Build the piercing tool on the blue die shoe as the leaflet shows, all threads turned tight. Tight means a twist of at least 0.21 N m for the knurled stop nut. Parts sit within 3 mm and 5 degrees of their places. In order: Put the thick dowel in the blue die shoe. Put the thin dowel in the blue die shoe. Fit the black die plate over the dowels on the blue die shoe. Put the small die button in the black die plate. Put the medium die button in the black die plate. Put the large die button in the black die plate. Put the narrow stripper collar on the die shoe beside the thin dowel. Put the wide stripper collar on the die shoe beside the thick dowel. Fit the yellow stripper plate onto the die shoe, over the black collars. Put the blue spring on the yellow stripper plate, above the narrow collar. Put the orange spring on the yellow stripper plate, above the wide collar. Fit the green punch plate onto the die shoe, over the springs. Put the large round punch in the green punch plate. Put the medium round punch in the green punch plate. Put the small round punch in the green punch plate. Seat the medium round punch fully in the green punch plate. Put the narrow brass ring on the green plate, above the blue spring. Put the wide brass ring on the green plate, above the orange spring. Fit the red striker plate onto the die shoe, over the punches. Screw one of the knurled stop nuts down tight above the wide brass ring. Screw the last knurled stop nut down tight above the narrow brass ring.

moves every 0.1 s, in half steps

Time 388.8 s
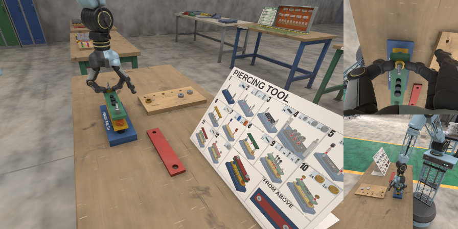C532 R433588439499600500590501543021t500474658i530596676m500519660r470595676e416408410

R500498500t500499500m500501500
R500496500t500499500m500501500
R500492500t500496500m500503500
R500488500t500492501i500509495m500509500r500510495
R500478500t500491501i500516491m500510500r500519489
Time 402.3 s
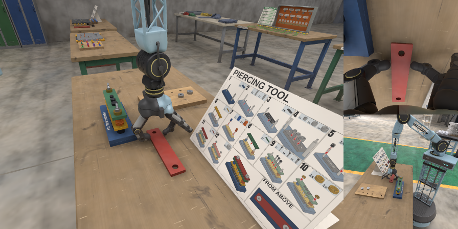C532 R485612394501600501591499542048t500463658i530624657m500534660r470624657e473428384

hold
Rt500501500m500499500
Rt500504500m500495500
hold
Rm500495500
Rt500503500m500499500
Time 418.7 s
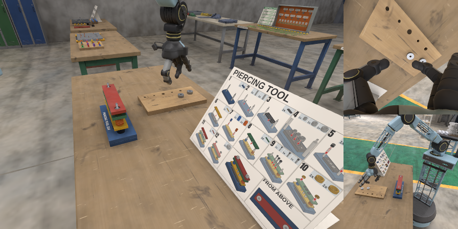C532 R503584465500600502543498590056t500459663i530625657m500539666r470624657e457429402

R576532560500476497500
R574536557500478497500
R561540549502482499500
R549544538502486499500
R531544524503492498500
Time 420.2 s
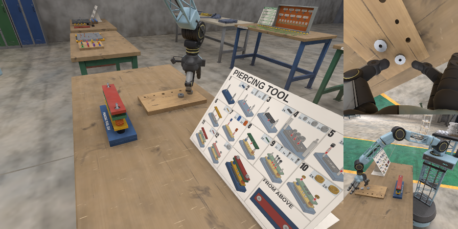C532 R524603481501600503523497597052t500461661i530625657m500536664r470624657e468461407

R499526498m500495495
R499522498m500496498
R499518498
R500514500t500501501
R501510502t500502501
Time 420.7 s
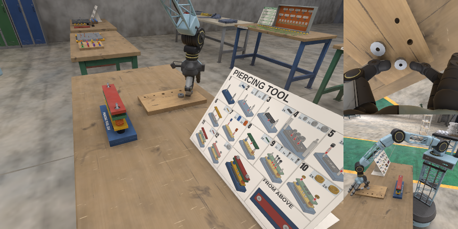C532 R524608481501600502523497597044t500465657i530625657m500532660r470624657e469466408

R500506500t500500502i500499500m500496499r500499501
R500504500t500499500i500500499m500499500r500501500
Rt500501500i500501499
R500502500m500502500
Rt500502500
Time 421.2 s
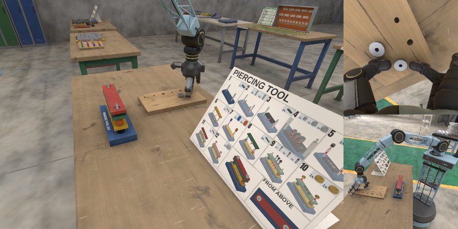C532 R524609481501600502523497597042t500466658i530625656m500531660r470624658e469467408

Rt500502500m500501500
hold
Rt500503500m500498500
Rt500506500m500495500
hold
Rm500495500
Rt500503500m500495500
Rm500495500
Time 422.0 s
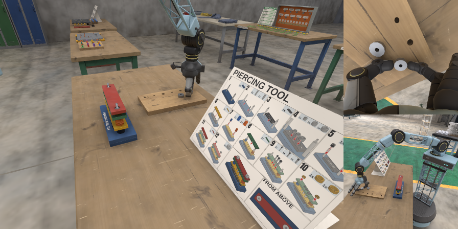C532 R524609481501600502523497597030t500472657i530625656m500525660r470624658e469467408

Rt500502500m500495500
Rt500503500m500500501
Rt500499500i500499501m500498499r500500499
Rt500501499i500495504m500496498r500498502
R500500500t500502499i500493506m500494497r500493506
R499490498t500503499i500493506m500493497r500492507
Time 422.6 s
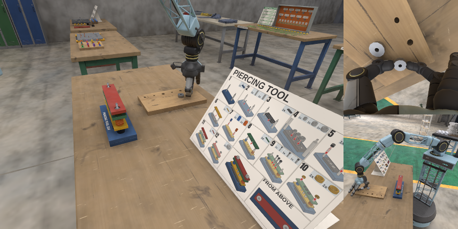C532 R524609481501600503523497597026t500473657i530621660m500522660r470620661e469467408

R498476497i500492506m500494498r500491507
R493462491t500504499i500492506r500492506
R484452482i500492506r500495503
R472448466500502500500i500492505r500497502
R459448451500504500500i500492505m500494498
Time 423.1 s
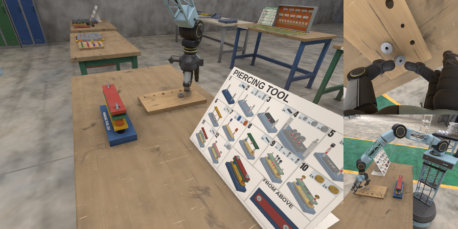C532 R520599477501600503523497597019t500475657i530610668m500518658r470606671e467453406

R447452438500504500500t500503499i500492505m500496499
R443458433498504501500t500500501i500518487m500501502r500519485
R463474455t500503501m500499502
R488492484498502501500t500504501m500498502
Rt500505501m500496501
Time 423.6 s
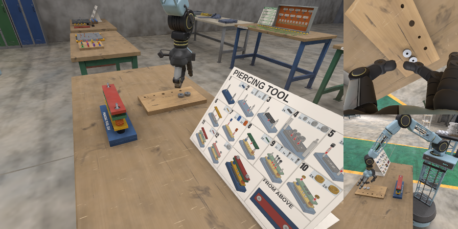C532 R510590465502600504526496596014t500478657i530623659m500515660r470619662e463435400

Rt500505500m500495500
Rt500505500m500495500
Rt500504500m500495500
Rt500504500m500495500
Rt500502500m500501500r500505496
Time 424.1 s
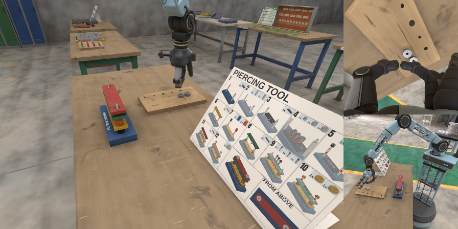C532 R510591465501600503526497596001t500484658i530625657m500508660r470620661e463435401

R500490500t500497500m500508500
R500478500t500493500m500512500
R508470507500498500500t500490500m500513500
R518472517500492500500t500488501m500513500
R529494531500486500500t500488500m500512500
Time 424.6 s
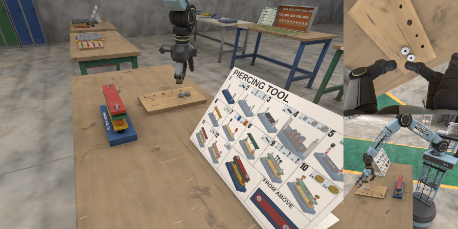C532 R512585466501600503524497597022t500477658i530625657m500522660r470625657e463433400

R539524541498480501500t500490501m500510500
R537548538498478501500m500506500
R528556529500480500500
R516550518502486499500t500498499
R507542509
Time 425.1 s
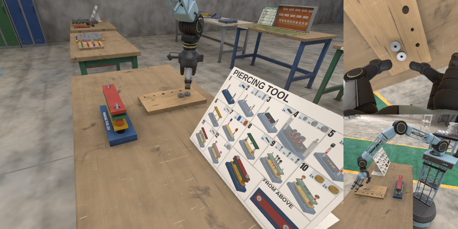C532 R520596475500600502506498600041t500467659i530625657m500531660r470625657e469451403

R504532505502498499500
R501522502
R500510500
hold
hold
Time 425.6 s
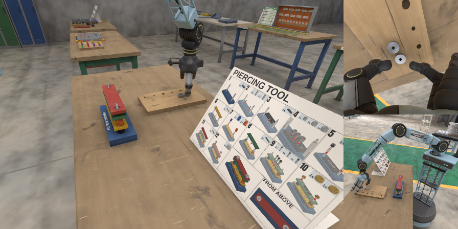C532 R520601475500600503506497600041t500467658i530625657m500531660r470625657e470455404

hold
R500500500
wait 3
R499502498
R498510501
R498520501
R498526501
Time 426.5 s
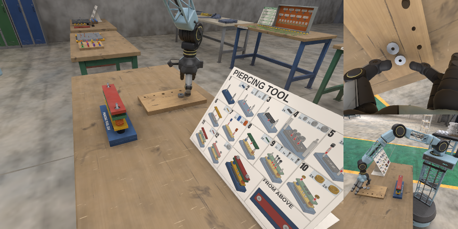C532 R520604476500600503506497600041t500466658i530625657m500531660r470625657e470457404

R499524498
R500518500
R500512500
R500510500
R500508500
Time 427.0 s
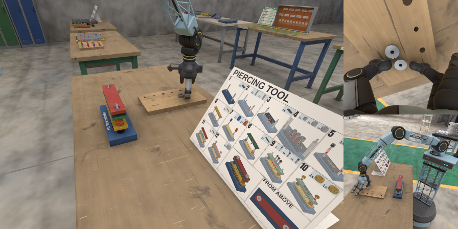C532 R520608476500600503506497600041t500466658i530625657m500531660r470625657e470460405

R500506500
R500504500
hold
Rt500500501
R500502500501500502500
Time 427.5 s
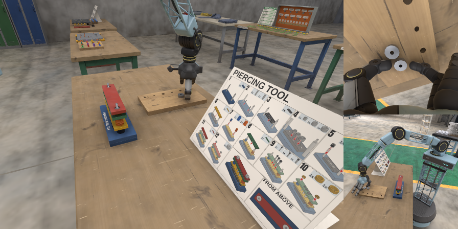C532 R520609475500600503506497600041t500466657i530625657m500531660r470625657e470461405

hold
hold
R498504501500500500500t500502501m500498500
Rt500506500m500495500
hold
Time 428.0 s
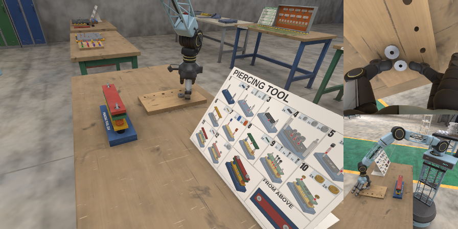C532 R520609476500600502506498600036t500469657i530625657m500529660r470625657e470461405

Rm500495500
Rm500495500
Rt500502501m500495500
Rt500502501m500495500
Rt500503501m500501500
Rt500499500i500499501m500498499r500499501
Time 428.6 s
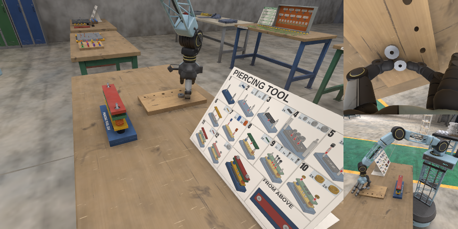C532 R520609475500600502506498600028t500472658i530625657m500524661r470625657e470461405

Rt500501499i500495504m500495497r500496504
R500502500t500501499i500493506m500493497r500493506
R499492498t500503499i500493506r500491507
R498480497i500492506r500489508
R494464492t500504499i500492506r500493505
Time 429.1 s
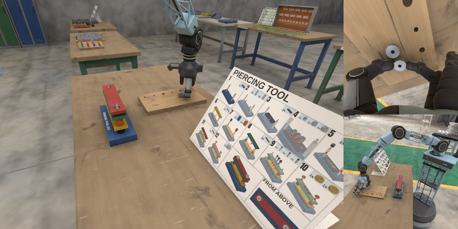C532 R520606475500600503506497600026t500472657i530615665m500522659r470609669e470459405

R485454484500502500500i500492506m500495499r500497502
R474450470500504500500i500492505
R461450457500506500500i500492505m500494498
R452450444500508500500
R446452436498510501500t500504499i500493504r500503498
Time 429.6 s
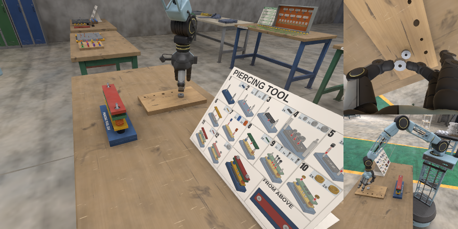C532 R510593464501600504511496599026t500473657i530605672m500522660r470605672e466440400

R441458430498510501500
R438462429498510501500
R437466428498512501500i500497501r500503498
R437468428498512501500
R437470428497512502500i500498501
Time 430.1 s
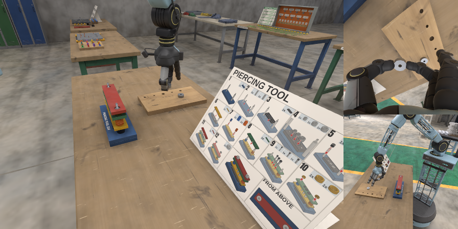C532 R493584444501600504521496598025t500473658i530598675m500522660r470605672e458418393

R437470428497512502500i500496501
R437472428498512501500
R435472426498512501500
R435472426498512501500
R435474426498510501500
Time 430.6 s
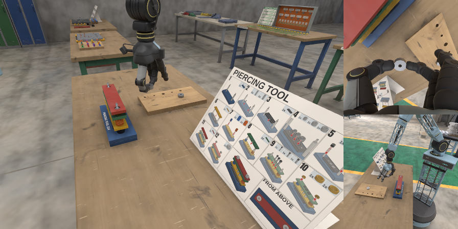C532 R476576424502600503533497594025t500473658i530594676m500522660r470605672e448402385

R435474426498510501500
R435474426498510501500
R437478428498510501500
R439482431498510501500
R446490436498508501500
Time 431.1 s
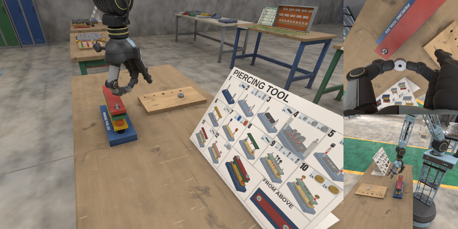C532 R459570404502600503541496591025t500473658i530594676m500522660r470605672e438391378

R453500445498504501500
R465512461498502501500
R478522474498502501500
R490522487
R498516497
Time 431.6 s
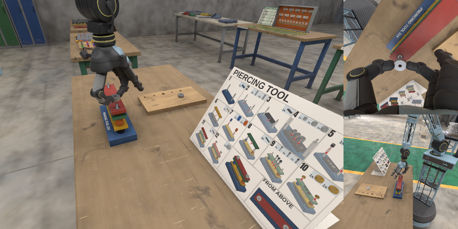C532 R452574396502600503543497590025t500473658i530594676m500522660r470605672e438391378

R500508500498500501500
hold
R500500500
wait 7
R500500500
hold
hold
R500500500
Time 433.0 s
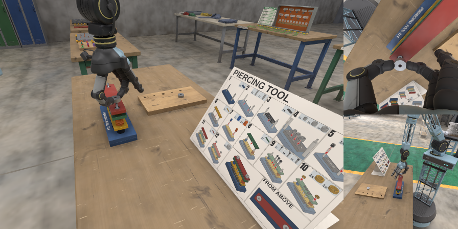C532 R452575396501600502543498590025t500473658i530594676m500522660r470605672e439392379

R501504502501500502500
R501508502500500503500
R500510500
R500510500
R500508500
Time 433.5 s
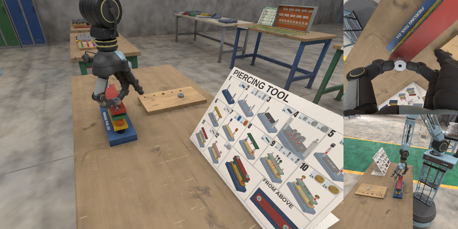C532 R452577397500600502543499590025t500473658i530594676m500522660r470605672e441394380

R500506500
R500508500
R500510500
R500510500
R500510500
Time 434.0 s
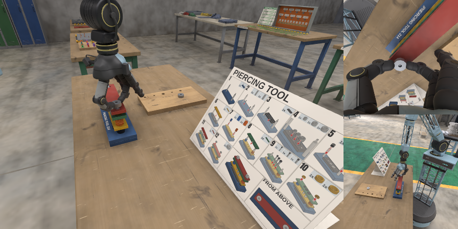C532 R452580397500600502543499590025t500473658i530594676m500522660r470605672e442396382

R500508500
R500504500
R500502500
R500500500
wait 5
R500500500500520500500
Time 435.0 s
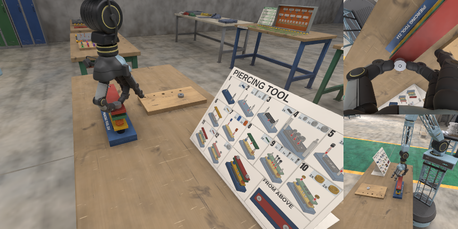C532 R452581396500600502545499589025t500473658i530594676m500522660r470605672e443397382

R500500500500542500500
R500500500500564500500
R500498500500582500500
R500498500501590502500
R500500500501588502500
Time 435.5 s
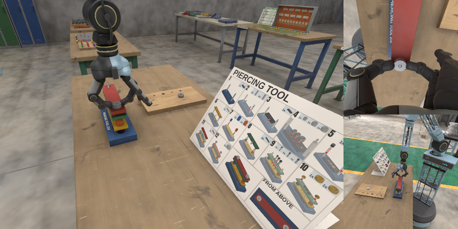C532 R452581396500600502592499539025t500473658i530594676m500522660r470605672e442397383

R502500499500572500500
R500498500500550500500
R500498500500524500500
R500500500500506500500
hold
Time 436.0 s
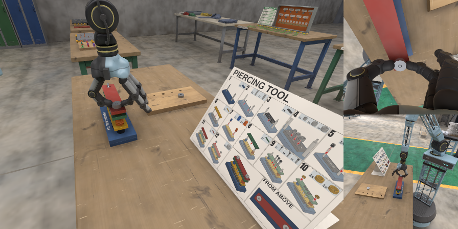C532 R452581396501600501600499508025t500473658i530594676m500522660r470605672e440397385

hold
R499504508500500500500m500496499r500502499
R497506515t500501500m500498500r500501500
R486504518t500499500m500501500
R477502513
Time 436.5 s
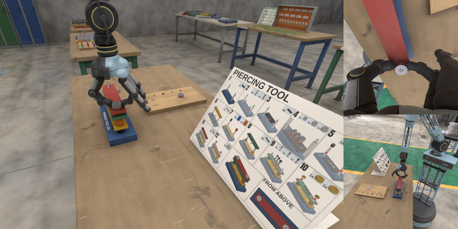C532 R451581399501600501600499508027t500473658i530594676m500524661r470606672e439398387

R484502495t500498500
R494500476t500498500m500499499
R497500467t500496500i500502499m500500499r500502499
R490500467t500496500m500499498
R485500474t500497500
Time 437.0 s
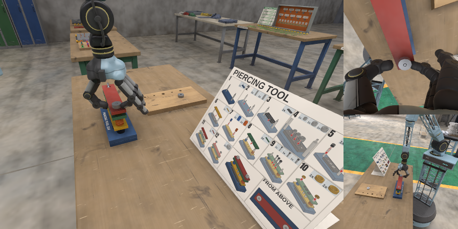C532 R449581394501600501600499508040t500469657i530596675m500533662r470606671e441397384

R489502479m500495497
R517502489m500492497
R543500500m500492497
R534498514i500506498m500496499r500503498
R510500525i500517491m500501501r500510493
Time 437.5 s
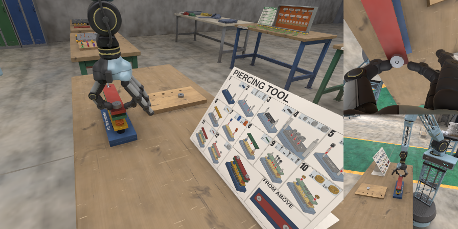C532 R454581394500600501600500508036t500467658i530600674m500526659r470608670e444397382

R500500533t500502500i500517490
R506498534m500502501r500509493
R514498527i500506496
R512500519t500504499m500501500
R484500505t500505499
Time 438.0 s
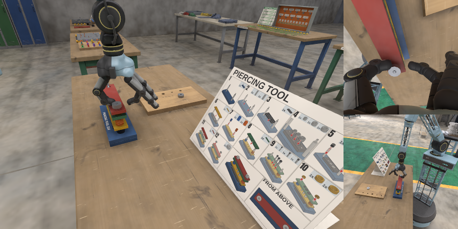C532 R455581401501600501600499508038t500467658i530615664m500528660r470618663e440398387

R455500491t500505498
R463500481t500503499i500501499r500501499
R488500474t500500499i500505496r500504497
R500502470t500499501i500506495
R495502471
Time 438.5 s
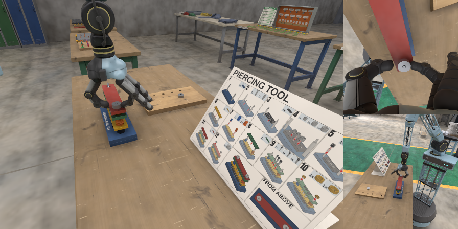C532 R450581395501600501600499508039t500470657i530620661m500532661r470622659e440397385

R486500475m500496499
R488500481m500494499
R517500489m500492498
R544500499m500491498
R537500515m500496499
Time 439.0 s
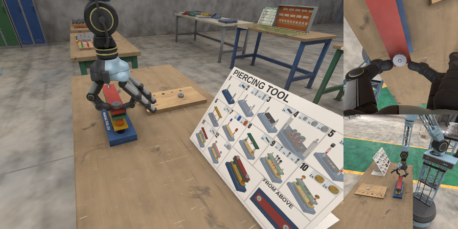C532 R454581393500600501600499508034t500469658i530621660m500526660r470622659e444397382

R511500527i500502499m500501500r500501499
R501498534t500501499
R506498534
R514500527t500503498r500501499
R513500520t500504498
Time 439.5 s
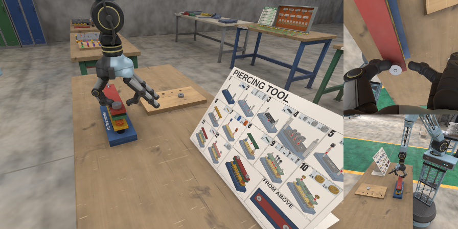C532 R455581400500600501600499508039t500466659i530623658m500528660r470623658e440398386

R483500508t500505498
R455500491t500506498
R464500480t500503499i500500499
R488500474t500500501i500501499r500501499
R498502471t500499501i500502498
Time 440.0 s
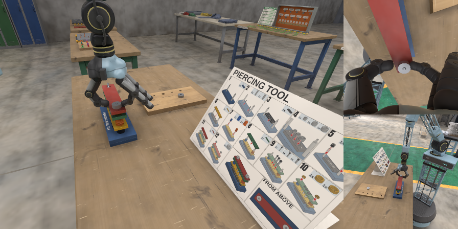C532 R450581397501600501600499508038t500470657i530621660m500532660r470624658e439397386

R495500471i500503497
R486500475t500499500i500504496m500496499
R488500481m500494499
R517500489i500503497m500492498
R544500501m500491498
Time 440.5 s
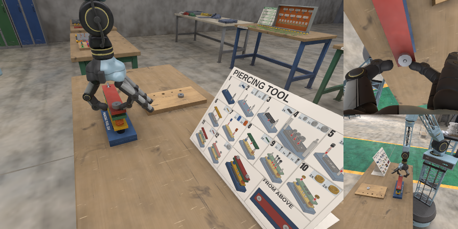C532 R451581392501600501600499508035t500470658i530621661m500528660r470624657e443397382

R535500516m500496499
R511500527i500503497m500501500
R503498533
R507498532i500503497
R514500527t500503499i500503497
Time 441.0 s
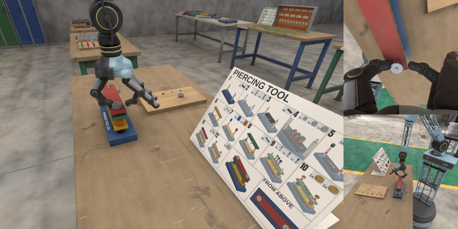C532 R454581399500600501600499508038t500466659i530619662m500528660r470625657e441398386

R513500520t500504499i500503497
R485500507t500505498i500506494
R455500491t500506498
R463500481t500503499
R488500474t500500501
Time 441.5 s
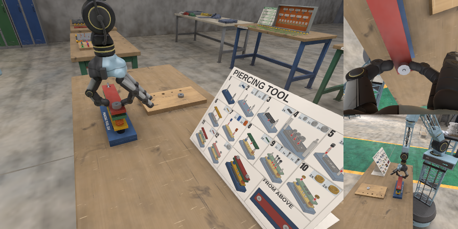C532 R449581398501600501600499508037t500471657i530618662m500531660r470625657e439397387

R498502471t500499501m500499500
R494502469
R486500475t500499500m500496499
R488500481m500494499
R518500491m500492498
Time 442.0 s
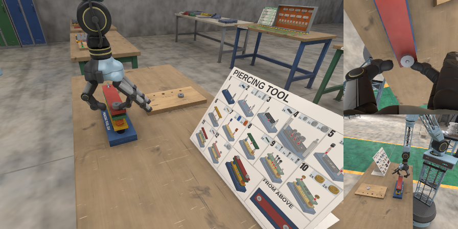C532 R449581392501600501600499508040t500470658i530619662m500533661r470625657e443397383

R546500500m500491498
R535500516m500496499
R511500527m500501500
R501498534
R507498532
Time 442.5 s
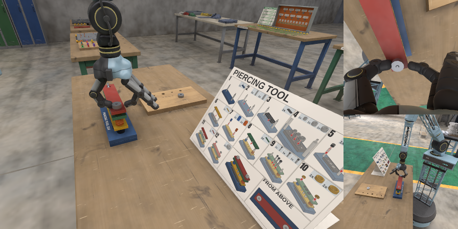C532 R454581398500600501600499508038t500466659i530619662m500528660r470625657e442398385

R515500526t500504498
R513500520
R496500508t500506498
R477500493t500506498
R479500479
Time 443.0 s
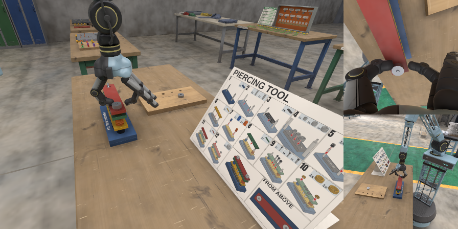C532 R452581399501600501600499508034t500470657i530619662m500528660r470625657e439398387

R492500473t500501500
R501500482t500499500
R501500494t500498501
hold
hold
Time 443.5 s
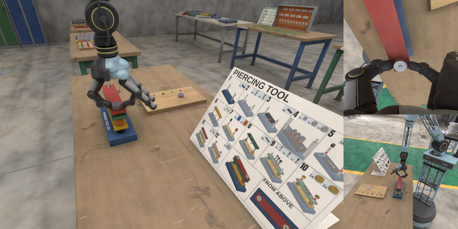C532 R452581396501600501600499508035t500470658i530619662m500528660r470625657e441398385

R499500508
R497500515
R486500518
R479500511
R487500493
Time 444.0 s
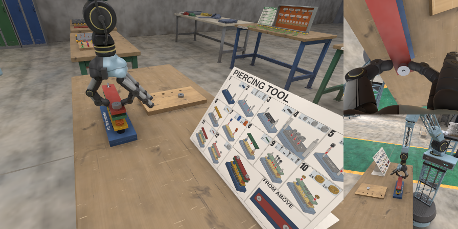C532 R449581399501600501600499508036t500470658i530619662m500529660r470625657e438398387

R497500477
R500500470
R494500469
R488500474m500496499
R490500480m500494499
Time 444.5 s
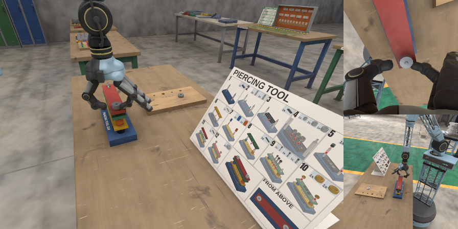C532 R449581393501600501600499508041t500469658i530619662m500534661r470625657e442397384

R517500489m500492498
R543500500m500492498
R535500516m500496499
R511500527m500501500
R502498532
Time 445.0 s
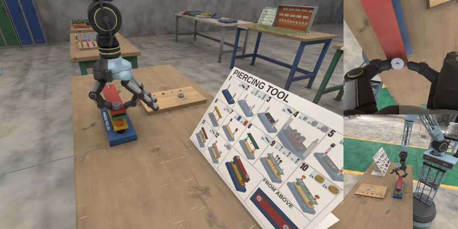C532 R454581396500600501600500508037t500467659i530619662m500527660r470625657e443398383

R507498532
R514500527t500503499
R513500520t500505498
R485500507
R455500491t500506498
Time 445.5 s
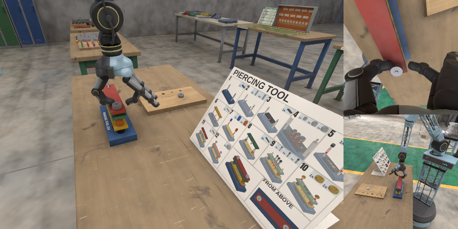C532 R453581400501600501600499508035t500469658i530619662m500528660r470625657e439398387

R463500481t500503499
R488500474t500499500
R498502471m500499500
R494500469
R488500474m500496499
